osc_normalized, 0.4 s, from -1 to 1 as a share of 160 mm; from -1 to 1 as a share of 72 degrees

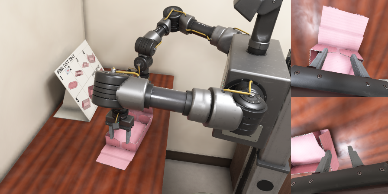R 503 -151 89, 1 8 -100, -2 -100 -8, 45. L 498 128 63, 0 0 -100, 100 -2 0, 63. Base. Camera 166 918 830, 23 -81 -54, -95 -31 6

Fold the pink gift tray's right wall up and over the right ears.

[0.002, 0.225, 0.015, -0.049, 0.003, 0.000, 0.05, 0.000, 0.000, 0.000, 0.000, 0.000, 0.000, -0.17, 0.000, 0.000, 0.000]
